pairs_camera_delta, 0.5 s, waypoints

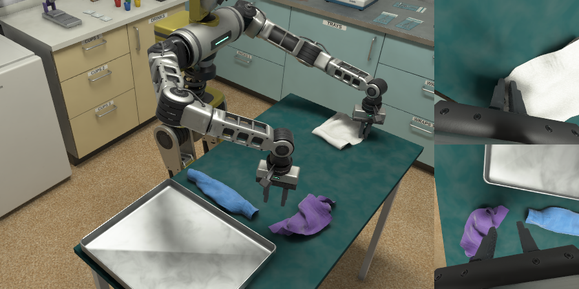R 166 158 1233, 0 78 62, -95 -19 23, 39. L 565 -37 1660, -1 78 62, -97 -15 17, 9. Base. Camera 1003, 1 -79 -62

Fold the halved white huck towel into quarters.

R: position x=+0 y=+0 z=+0 | L: position x=-1 y=+2 z=+3 rotation rx=-0.1 ry=-0.1 rz=-0.1 grip=-9 | base forward=+0 left=+0 turn_left=+0.0
